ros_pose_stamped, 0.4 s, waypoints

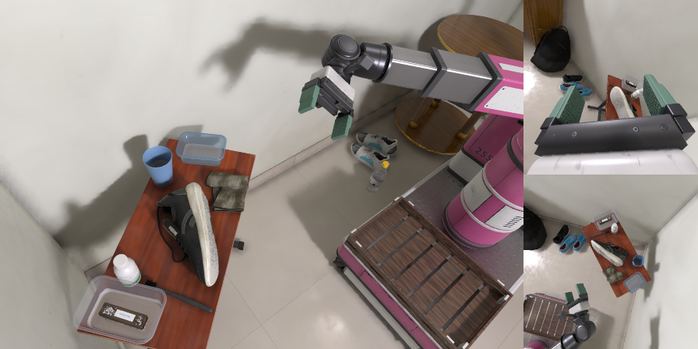R 676 -336 981, 77 59 -22, 58 -53 62, 94. Camera 1124 -20 1472, -41 -45 -80, -80 60 7
pose: {position: {x: 0.6761, y: -0.3365, z: 0.9805}, orientation: {x: 0.612, y: 0.484, z: 0.625, w: 0.010}}
gripper: {position: 0.0940}

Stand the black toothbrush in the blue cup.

pose: {position: {x: 0.7501, y: -0.3048, z: 0.9405}, orientation: {x: 0.614, y: 0.574, z: 0.492, w: 0.227}}
